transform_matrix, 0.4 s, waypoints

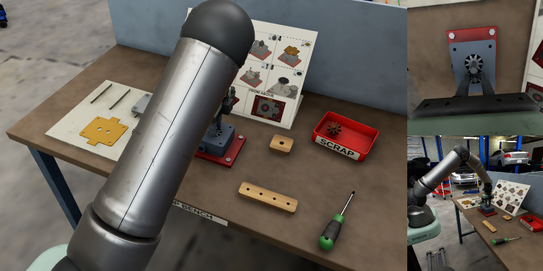R 600 62 73, 0 0 -100, 100 0 0, 26. Camera -47 -217 741, 64 31 -70, 43 -90 -1
matrix: -0.004 1.000 0.002 0.600 1.000 0.003 0.005 0.062 0.005 0.002 -1.000 0.073; gripper: 0.026

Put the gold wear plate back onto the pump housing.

matrix: -0.004 1.000 0.003 0.600 1.000 0.004 0.005 0.063 0.005 0.003 -1.000 0.114
